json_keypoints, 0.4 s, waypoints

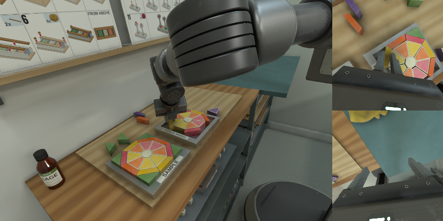R 546 -252 274, 0 0 -100, 0 -100 0, 110. L 465 463 59, 44 -27 -86, -53 -85 0, 16. Base. Camera -9 827 420, 71 -52 -47, -63 -77 -10
{"right": {"points": [545.7, -252.3, 394.1, 545.6, -187.3, 274.1, 545.5, -317.3, 274.1]}, "left": {"points": [412.8, 495.8, 161.7, 455.6, 447.6, 58.8, 474.8, 478.7, 58.8]}, "base": [0.0, 0.0, 0.000]}

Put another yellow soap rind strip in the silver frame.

{"right": {"points": [545.7, -252.6, 394.0, 545.6, -187.5, 274.1, 545.6, -317.5, 274.0]}, "left": {"points": [412.1, 495.6, 162.1, 453.7, 445.3, 59.3, 475.5, 480.6, 59.2]}}
